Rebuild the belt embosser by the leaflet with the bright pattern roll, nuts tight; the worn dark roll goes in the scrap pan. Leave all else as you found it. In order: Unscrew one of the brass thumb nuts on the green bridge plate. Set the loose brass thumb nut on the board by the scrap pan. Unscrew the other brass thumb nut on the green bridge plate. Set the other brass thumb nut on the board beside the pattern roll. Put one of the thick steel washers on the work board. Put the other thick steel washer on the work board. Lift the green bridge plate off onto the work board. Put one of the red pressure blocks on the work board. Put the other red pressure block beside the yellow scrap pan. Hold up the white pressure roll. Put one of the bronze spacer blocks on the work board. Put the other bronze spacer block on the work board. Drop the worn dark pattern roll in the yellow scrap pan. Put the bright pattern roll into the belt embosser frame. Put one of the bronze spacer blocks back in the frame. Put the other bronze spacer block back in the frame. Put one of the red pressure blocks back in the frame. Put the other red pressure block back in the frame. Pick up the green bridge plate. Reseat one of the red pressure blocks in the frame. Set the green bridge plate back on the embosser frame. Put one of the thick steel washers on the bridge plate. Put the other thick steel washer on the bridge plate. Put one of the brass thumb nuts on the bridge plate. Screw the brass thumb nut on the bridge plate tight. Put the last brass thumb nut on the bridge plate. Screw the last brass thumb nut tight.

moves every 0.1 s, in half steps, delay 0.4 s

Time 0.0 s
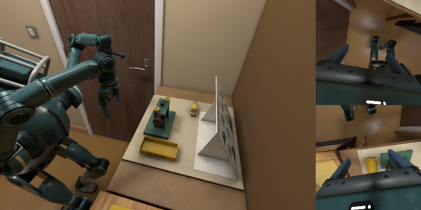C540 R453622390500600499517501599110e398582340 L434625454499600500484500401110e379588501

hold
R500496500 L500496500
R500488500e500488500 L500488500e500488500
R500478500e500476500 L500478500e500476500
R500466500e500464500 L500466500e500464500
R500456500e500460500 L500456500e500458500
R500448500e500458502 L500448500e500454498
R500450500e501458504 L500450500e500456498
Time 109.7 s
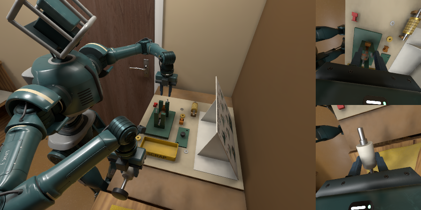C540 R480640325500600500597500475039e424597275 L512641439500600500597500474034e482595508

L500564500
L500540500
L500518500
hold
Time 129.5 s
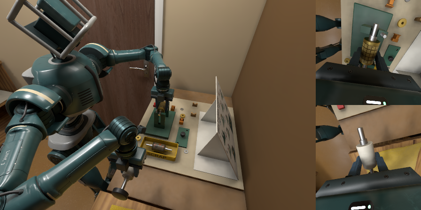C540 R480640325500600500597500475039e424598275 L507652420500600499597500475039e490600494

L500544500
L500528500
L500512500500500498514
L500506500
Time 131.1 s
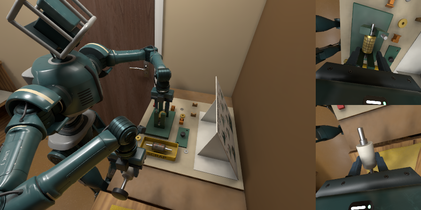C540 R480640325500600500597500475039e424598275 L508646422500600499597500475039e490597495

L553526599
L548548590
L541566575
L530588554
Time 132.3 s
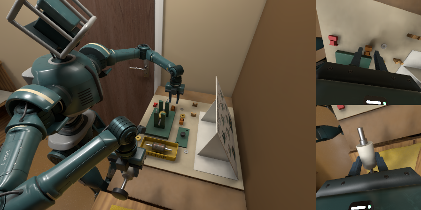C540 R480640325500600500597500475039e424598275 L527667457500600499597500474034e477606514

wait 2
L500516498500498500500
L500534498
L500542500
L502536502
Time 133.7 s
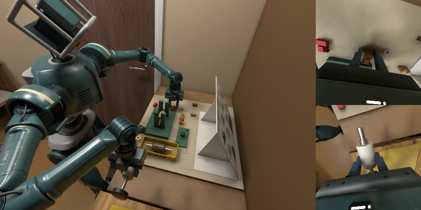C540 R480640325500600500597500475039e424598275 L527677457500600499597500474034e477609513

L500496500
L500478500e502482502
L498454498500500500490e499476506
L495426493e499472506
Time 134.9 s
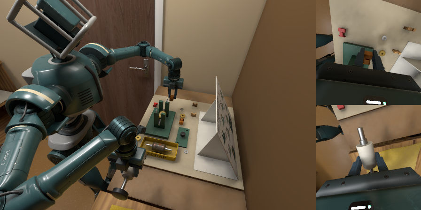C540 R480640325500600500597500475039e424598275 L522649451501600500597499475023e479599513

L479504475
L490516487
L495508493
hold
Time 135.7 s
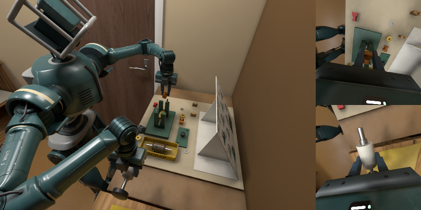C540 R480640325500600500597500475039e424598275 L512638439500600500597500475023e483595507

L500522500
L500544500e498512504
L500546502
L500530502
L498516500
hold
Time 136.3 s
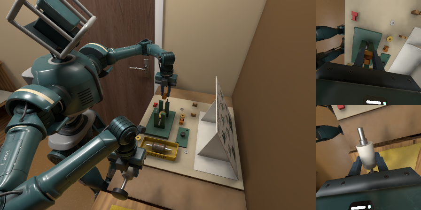C540 R480640325500600500597500475039e424598275 L512643439500600500597500475023e482596508

L500500500
hold
L500504500
L500528500
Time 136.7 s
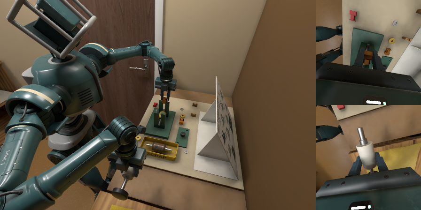C540 R480640325500600500597500475039e424598275 L512647439500600500597500474023e482598508

L500554500
L500566500
L500562500
L500538500
L500516500500500500511
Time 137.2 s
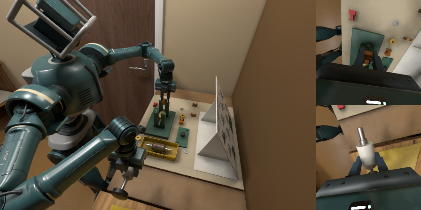C540 R480640325500600500597500475039e424598275 L512653439500600500597500474023e482600508

L500504500
hold
hold
L500496500
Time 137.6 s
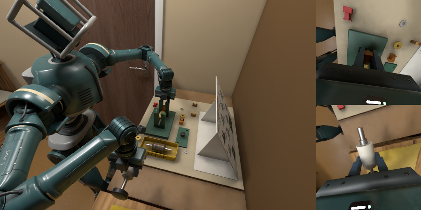C540 R480640325500600500597500475039e424598275 L512661439500600500597500475025e482604508

L500474500
L500448500
L498420500
L500400500
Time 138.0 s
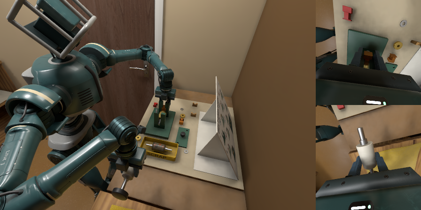C540 R480640325500600500597500475039e424598275 L512662439500600500597500475034e482604508

L502392498e505450493
L509402491
L534454472
L560508453
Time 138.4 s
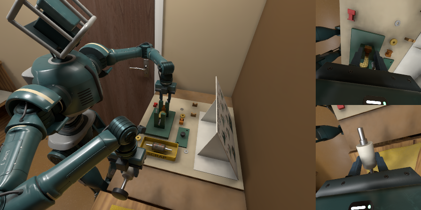C540 R480640325500600500597500475039e424598275 L512646439500600500597500475034e482598508

L573548444
L575560443
L569568446
L560576453
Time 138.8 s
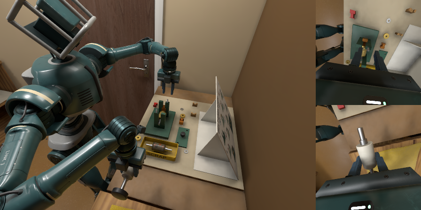C540 R480640325500600500597500475039e424598275 L519636434500600500597500475034e487593500

L542592469
L522602484
L508584497
L502560500
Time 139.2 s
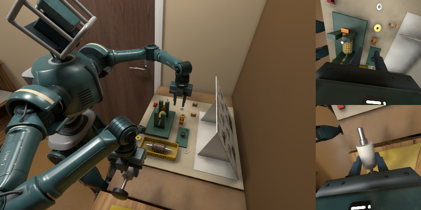C540 R480640325500600500597500475039e424598275 L533649422499600500597501475034e493598486

L500532500
L498516500
L500506500
hold
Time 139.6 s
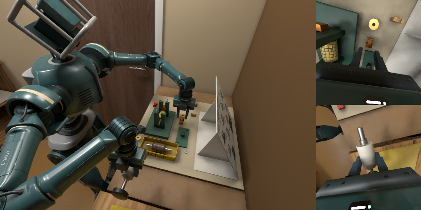C540 R480640325500600500597500475039e424598275 L536666420500600500597500475034e494606482

hold
hold
hold
L500516500
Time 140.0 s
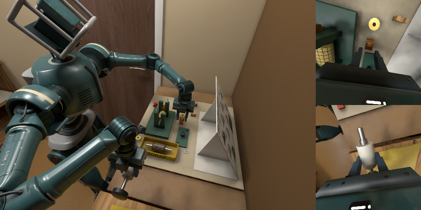C540 R480640325500600500597500475039e424598275 L536668420500600500597500475034e494607482

L500532500
L500540500
L500534500498498500500
L500522500
L500512502
hold
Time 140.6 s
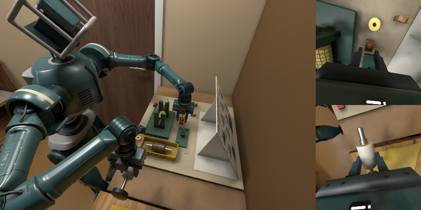C540 R480640325500600500597500475039e424598275 L536673420500600500597500475034e493610482

L500500500
L500498500500500500481
hold
L500500500
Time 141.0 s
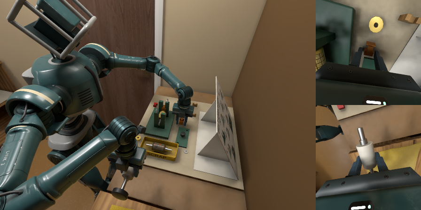C540 R480640325500600500597500475039e424598275 L536677420500600499597500475034e493611482

hold
L500496500
L500474500
L498444500
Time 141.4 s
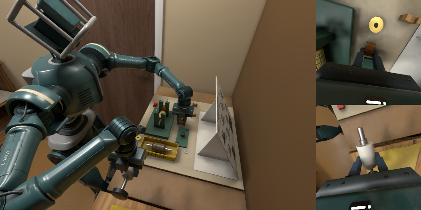C540 R480640325500600500597500475039e424598275 L536677420500600499597500475024e493611482

L492414497
L483398492
L466394484
L447406475
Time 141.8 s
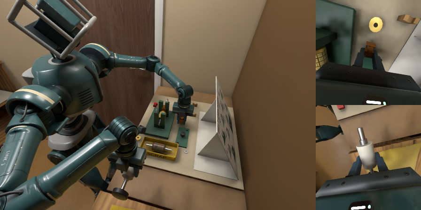C540 R480640325500600500597500475039e424598275 L536671420500600499597500475023e493609482

L427422467
L414436462502502502500e500464496
L406448459
L408456459
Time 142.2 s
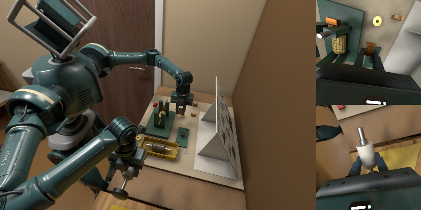C540 R480640325500600500597500475039e424598275 L529651417500600499597499475023e494600484

L425474467
L448494478
L471502487
L487502492
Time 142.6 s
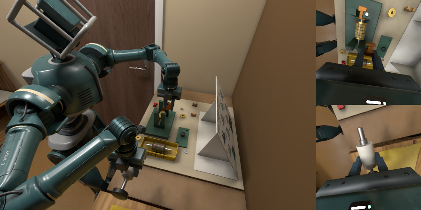C540 R480640325500600500597500475039e424598275 L511639409500600500597500475023e494593482

hold
L498500500
hold
hold
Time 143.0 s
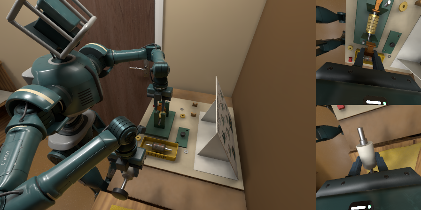C540 R480640325500600500597500475039e424598275 L503638406499600500597501475023e495593480

hold
L502520502500500498500
L502540502502502498500
L500544502
L500530500
L500516500
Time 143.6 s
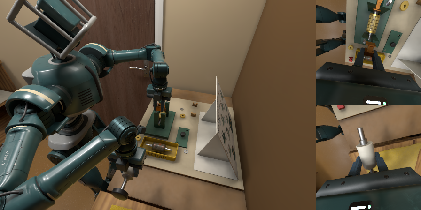C540 R480640325500600500597500475039e424598275 L503638405499600500597501475023e495594480

hold
hold
hold
L500528500
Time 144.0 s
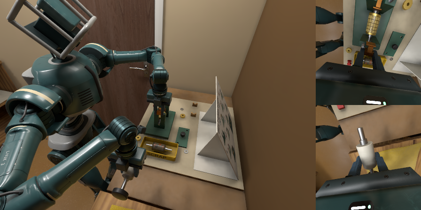C540 R480640325500600500597500475039e424598275 L503646406500600501596500474023e495597480

L500556500
L500570502
L500562502
L500540500500500498500
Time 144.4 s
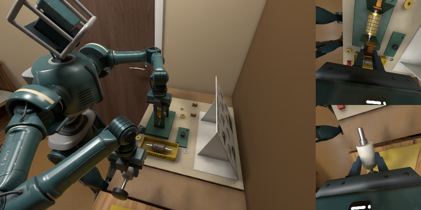C540 R480640325500600500597500475039e424598275 L503648406500600501597500474023e495598480

L500516500500498498511
L500502500
L500500500500500500500
hold
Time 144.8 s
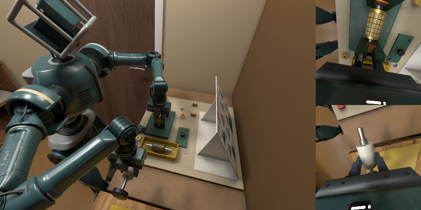C540 R480640325500600500597500475039e424598275 L503661406500600501597500474023e494604480

L500496500
L500474500
R502498504 L500448500
R505496523 L498420500
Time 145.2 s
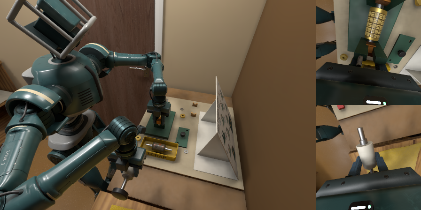C540 R480640325500600500597500475039e424598275 L503661406500600501597500474034e494604480

R513494546 L498400502
R523492573 L499390506
R529492592 L498400516
R530492600e593492549 L496444550
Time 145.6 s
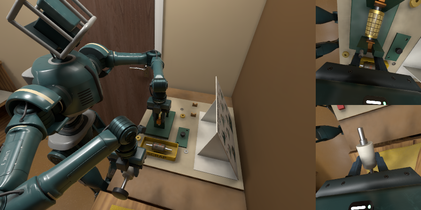C540 R481640327500600500597500475039e426598276 L503651406501600501597500474034e495600480

R530492602e590490557 L494494584
R532492605e587492565 L494526604498500502500
R532492605e582490572 L493538606
R530492602 L492542604e446520600
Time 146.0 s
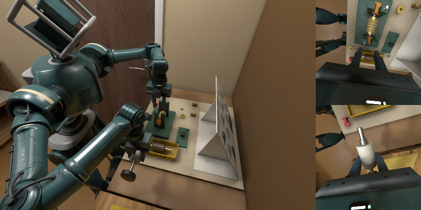C540 R486639344500600500597500475039e442597284 L503632410501600501597499474034e494591483

R530490602 L492542604
R530490602 L492540604
R530492602 L492542604
R530492602 L492542604
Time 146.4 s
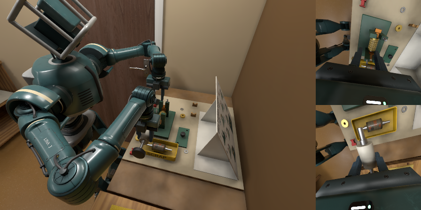C540 R492638367499600500597500475039e460595299 L501639432500600499597500474034e484595505

R532492603 L492546600500500500500
R532492603 L494562580
R532492601 L495578556
R532494601 L498574530e476510513
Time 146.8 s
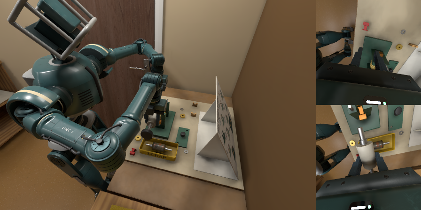C540 R498636388499600500597501475039e472594318 L500648454500600499597500474034e469599523

R531498594 L501554510
R522514567 L500530500
R512532538 L498516498
R506528515 L500504498
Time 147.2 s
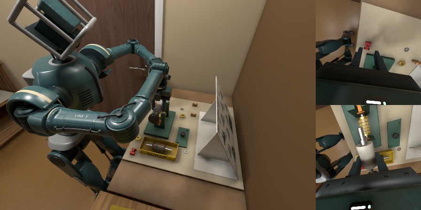C540 R505635410499600500597501475039e478591340 L499662467500600499597500474034e458602530

R503514506
hold
R500500500
hold
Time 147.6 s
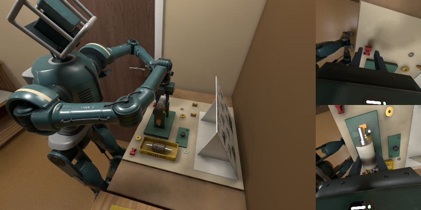C540 R508640421500600500597500475039e479593351 L499667467500600499597500474034e458603530

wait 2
R498518500
R498536500498500500500
R498540498
R498530500
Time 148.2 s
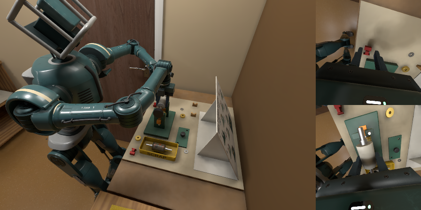C540 R508640421500600500597500475039e479593351 L499667467500600499597500474034e458603530

R498516500
hold
hold
R500524500
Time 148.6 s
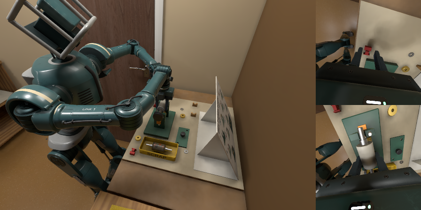C540 R508648421500600499597500475039e479597351 L499667467500600499597500474034e458603530

R500548500 L500504500
R500542500 L500520500
R500516500500500500514 L500538500
R500504500 L498544500500502500500
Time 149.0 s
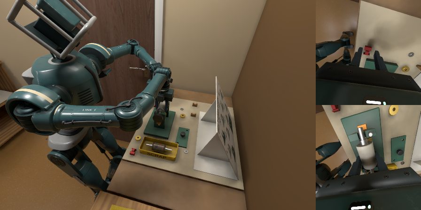C540 R508650421500600499597500475039e479598351 L499667467500600499597500474034e458603530

L500542500
L502528500
R500496500 L500514500500500500481
R500476500
